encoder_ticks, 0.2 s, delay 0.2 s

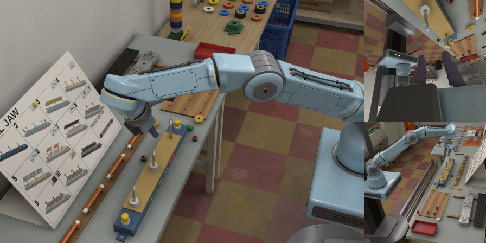R joints -34 57 -8 40 -55 132 -80, 609 282 185, -22 -38 -90, 87 -50 0, 30. Torso joints 505. Base. Camera 238 1097 1003, 25 -71 -66, -94 -33 0
1666,2702,1957,2508,1422,3545,1132,30,505,0,0,2048

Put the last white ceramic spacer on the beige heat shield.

1719,2610,1969,2644,1441,3430,1107,30,505,0,0,2048
